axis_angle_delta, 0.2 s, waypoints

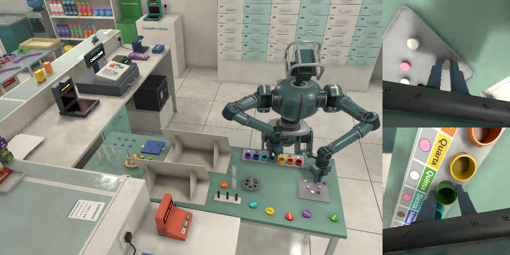R 307 -157 37, -1 0 -100, 86 51 -1, 37. L 469 78 20, 1 1 -100, -39 92 0, 16. Base. Camera 1723 -477 1335, -80 -10 -60, -9 99 -6

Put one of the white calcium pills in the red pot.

right position: 0.0 -0.1 -0.4; rotation: -0.21 -0.16 0.96 0.3; gripper: 5.0
left position: 0.0 0.0 0.0; rotation: 0.60 0.79 0.12 0.1; gripper: 1.5
base: 0.0 0.0 0.0
